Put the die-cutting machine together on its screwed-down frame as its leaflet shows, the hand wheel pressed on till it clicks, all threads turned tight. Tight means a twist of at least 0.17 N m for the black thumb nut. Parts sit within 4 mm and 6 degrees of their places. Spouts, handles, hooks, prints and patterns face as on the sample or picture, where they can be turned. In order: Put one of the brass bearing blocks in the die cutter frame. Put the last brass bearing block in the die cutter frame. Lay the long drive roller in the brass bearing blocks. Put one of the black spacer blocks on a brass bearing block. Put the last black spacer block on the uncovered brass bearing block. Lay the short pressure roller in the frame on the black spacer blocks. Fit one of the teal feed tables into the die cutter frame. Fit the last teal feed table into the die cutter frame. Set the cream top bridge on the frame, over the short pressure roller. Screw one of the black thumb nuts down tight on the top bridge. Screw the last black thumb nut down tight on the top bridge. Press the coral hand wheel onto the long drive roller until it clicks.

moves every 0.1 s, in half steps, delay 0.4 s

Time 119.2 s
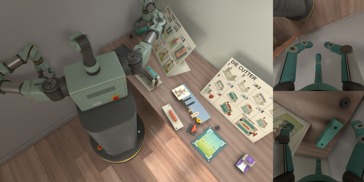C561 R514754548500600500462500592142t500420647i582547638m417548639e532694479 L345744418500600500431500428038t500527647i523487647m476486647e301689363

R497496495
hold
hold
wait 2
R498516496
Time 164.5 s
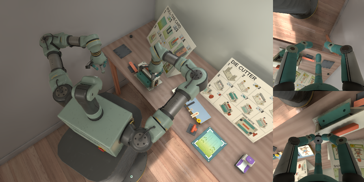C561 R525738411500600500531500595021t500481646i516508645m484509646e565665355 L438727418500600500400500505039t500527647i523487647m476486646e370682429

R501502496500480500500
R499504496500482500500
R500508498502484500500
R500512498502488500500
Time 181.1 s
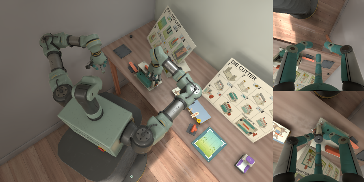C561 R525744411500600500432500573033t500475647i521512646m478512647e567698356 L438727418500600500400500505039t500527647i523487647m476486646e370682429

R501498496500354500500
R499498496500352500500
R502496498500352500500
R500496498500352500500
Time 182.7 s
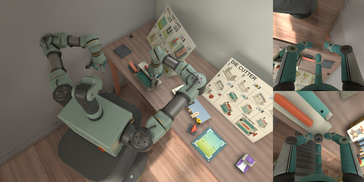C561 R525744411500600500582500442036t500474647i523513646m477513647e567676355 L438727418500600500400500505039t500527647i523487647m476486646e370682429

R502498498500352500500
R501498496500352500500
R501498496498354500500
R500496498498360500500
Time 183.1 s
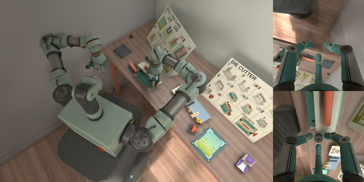C561 R525744411501600500598500522036t500474647i523513646m477513647e566672355 L438727418500600500400500505039t500527647i523487647m476486646e370682429

R500498498498400500500
R500496498500444502500
hold
hold
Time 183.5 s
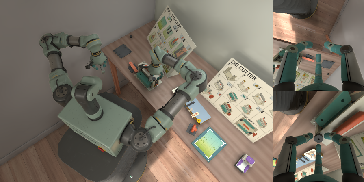C561 R525744411501600500549500587036t500474647i523513646m477513647e566668355 L438727418500600500400500505039t500527647i523487647m476486646e370682429

hold
hold
R502504498t500509500i494496501m507496500
R502510498t500512500i491495501m510494500
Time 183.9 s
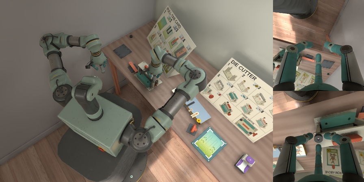C561 R525744411500600500507500600036t500474647i523513646m477513647e565667355 L438727418500600500400500505039t500527647i523487647m476486646e370682429

R502512498i490494500m510494500
R501510496t500503498i495497498m505497498
Rt500508495i491495494m510494494
R499508496500508500500t500513492i485491489m516490489
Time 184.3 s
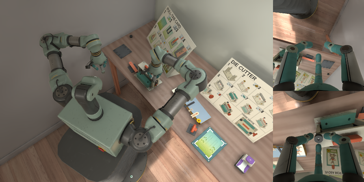C561 R525744411500600500507500600030t500478647i521512647m480512647e565667355 L438727418500600500400500505039t500527647i523487647m476486646e370682429

R500506498500546500500i484491490m517490490
R499504496500592500500e505524503
R499504496500626500500i485492492
R500504498500642500500
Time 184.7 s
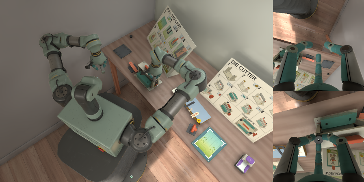C561 R525745411500600500507500600021t500482646i517510646m484510646e565668356 L438727418500600500400500505039t500527647i523487647m476486646e370682429

R500504498500648500500
R500504498500650500500
R502504498500650500500
R502504498500648500500
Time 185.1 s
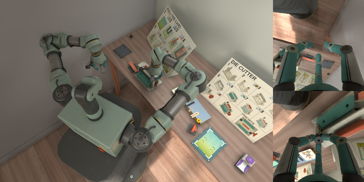C561 R525745411500600500553500585020t500483645i517509646m484509646e566670356 L438727418500600500400500505039t500527647i523487647m476486646e370682429

R502504498500648500500
R502504498500648500500
R502504498500650498500
R502504498500650498500
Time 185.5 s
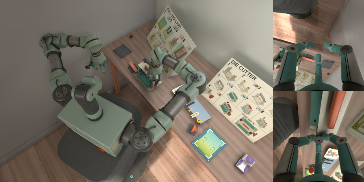C561 R525745411500600500598500518020t500483645i517509646m484509646e567673356 L438727418500600500400500505039t500527647i523487647m476486646e370682429

R502504498500650498500e506538499
R503504495502650500500
R503504495502650500500
R503504495500648500500t500512495m515489491
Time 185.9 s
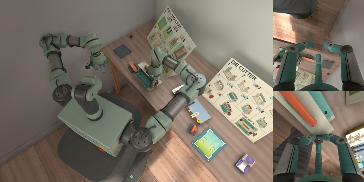C561 R525746411500600499579500439020t500483645i517509646m484509646e567676355 L438727418500600500400500505039t500527647i523487647m476486646e370682429

R501504496500648500500
R501504496498648500500
R501504496500650500500
R501504496498650500500
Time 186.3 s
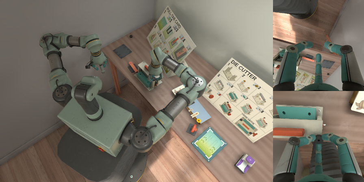C561 R525746411500600500507500400020t500483645i517509645m484509646e568682355 L438727418500600500400500505039t500527647i523487647m476486646e370682429

R501504496500650500500
R501504496498650500500
R501504494500650500500e495548503
R501504494500650500500
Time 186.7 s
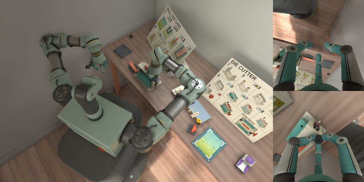C561 R525746411500600500431500427020t500482646i517509645m484509645e569687355 L438727418500600500400500505039t500527647i523487647m476486646e370682429

R501504494500648500500
R499504496498648500500
R499504496498648500500
R499504496500642500500
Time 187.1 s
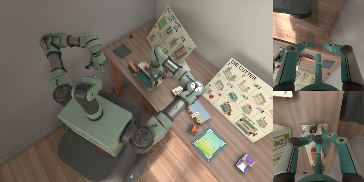C561 R525746411500600500400500503020t500483646i517509645m484509645e568692356 L438727418500600500400500505039t500527647i523487647m476486646e370682429

R499504496500604500500
hold
R499504496
hold
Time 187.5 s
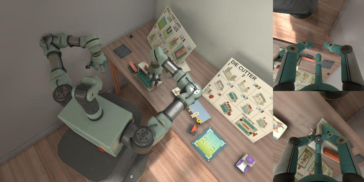C561 R525746411500600500435501576020t500483646i517509645m484508645e567699356 L438727418500600500400500505039t500527647i523487647m476486646e370682429

hold
hold
Rt500506497i492495496m508495496
R499500496t500499500i499500500m501500500
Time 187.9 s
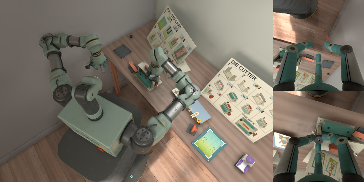C561 R525746411500600500465500594020t500483646i517509645m484508645e566702356 L438727418500600500400500505039t500527647i523487647m476486646e370682429

R499494496t500498500i501501500m499501500
R499488496500492500500t500497500i502501500m498501500
R499488496500454500500t500497500i503502500m497501500
R499488496500410500500t500497500i503502500m497501500
R499492496500374502500i502501500
R502496498500358502500t500497500i502501500m498501500e507468496
R502498498500354502500m498502500
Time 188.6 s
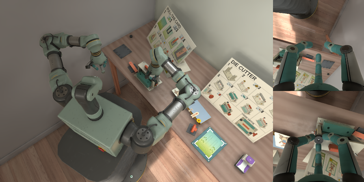C561 R525745411500600499463501593026t500480646i519510646m481510646e566702356 L438727418500600500400500505039t500527647i523487647m476486646e370682429

R502498498500354500500t500497501i502501501
R502498498500354500500
R500496498500354500500m499501501
R500496498500352500500
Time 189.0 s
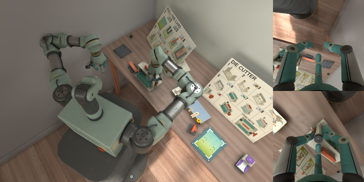C561 R525744411500600500413500548032t500476646i521512646m479511646e568696356 L438727418500600500400500505039t500527647i523487647m476486646e370682429

R499496496500352500500
R501498496500352500500
R501498496500354502500e496476503
R502498498500354502500
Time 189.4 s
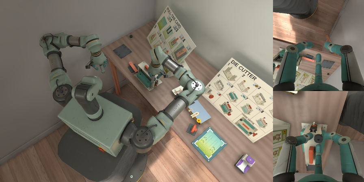C561 R525744411500600500405500468036t500474647i523513647m477513646e568690356 L438727418500600500400500505039t500527647i523487647m476486646e370682429

R502498498500354502500
R502498498500352500500
R500496498500352500500
R499496496500352500500
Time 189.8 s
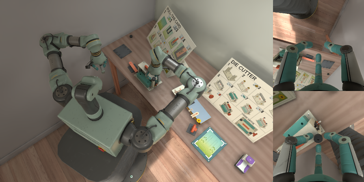C561 R525744411500600500461500408036t500474647i523513647m477513647e568684355 L438727418500600500400500505039t500527647i523487647m476486646e370682429

R499496496500354500500
R501498496500354500500
R502498498500354500500
R502498498500352502500
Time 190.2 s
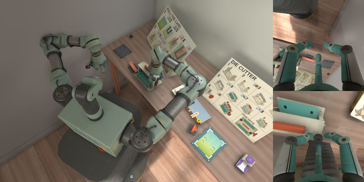C561 R525744411500600500542500409036t500474647i523513647m477513647e568679355 L438727418500600500400500505039t500527647i523487647m476486646e370682429

R502498498500352502500
R501498496500352500500
R500496498500352500500
R499496496500352500500
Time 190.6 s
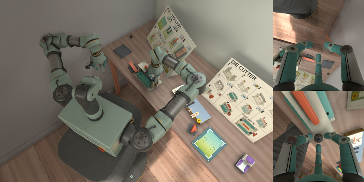C561 R525744411501600500595499470036t500474647i523513647m477513647e567675355 L438727418500600500400500505039t500527647i523487647m476486646e370682429

R500498498500354500500
R502498498500354500500
R502498498500360500500
R501498496500398500500
